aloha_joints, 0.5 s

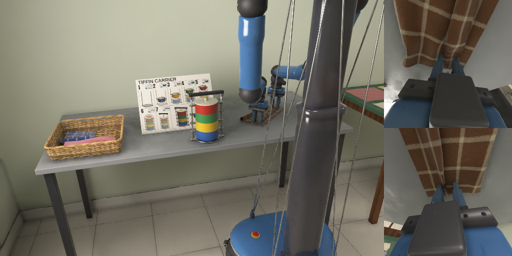R joints -7 24 56 0 -80 -127, 562 -155 15, 0 -1 -100, 71 70 -1, 26. L joints -31 -1 89 0 -88 -15, 378 38 14, 0 0 -100, -71 -70 0, 25. Torso joints 783. Base. Camera -1111 695 715, 89 -17 -42, -20 -98 -4
[-0.533, -0.015, 1.556, 0.005, -1.542, -0.259, 0.27, -0.128, 0.421, 0.970, -0.007, -1.396, -2.222, 0.27, 0.783, 0.000, 0.000, 0.000]

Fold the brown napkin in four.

[-0.556, -0.021, 1.557, 0.006, -1.534, -0.237, 0.40, -0.116, 0.395, 1.001, -0.006, -1.402, -2.234, 0.40, 0.782, 0.000, 0.000, 0.000]
